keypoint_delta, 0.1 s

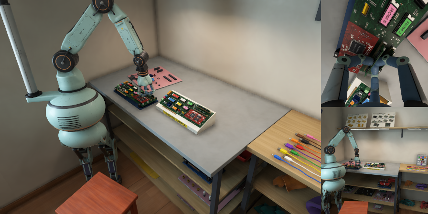R -134 764 1285, 3 100 3, 77 -5 63, 2, tips 0 -12 132, 7 4 132, -6 4 132. Base. Camera 805, -3 55 83, 100 6 0

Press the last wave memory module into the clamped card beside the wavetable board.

R500501500504499503497500497t500502499i498498499m502498499 B500500500
